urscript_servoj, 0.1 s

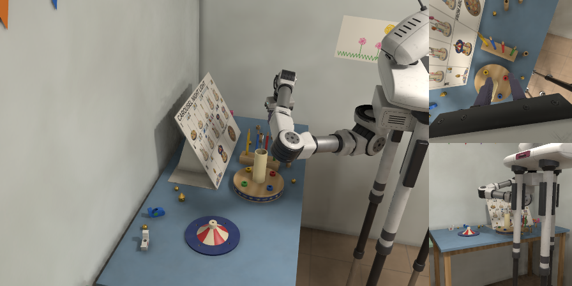R joints -42 95 67 128 80 92 -26, 599 -177 1089, 14 -22 -96, -88 -48 -2, 34. Torso joints 678. Base. Camera 508 1432 1912, 18 -84 -51, -97 -23 3
servoj([-0.7362, 1.6529, 1.1704, 2.2300, 1.3932, 1.6038, -0.4565])
rq_move(177)
set_torso([0.678])
set_base([0.000, 0.000, 0.0000])

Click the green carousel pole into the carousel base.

servoj([-0.5340, 1.7577, 1.2750, 2.1168, 1.3471, 1.6582, -0.6231])
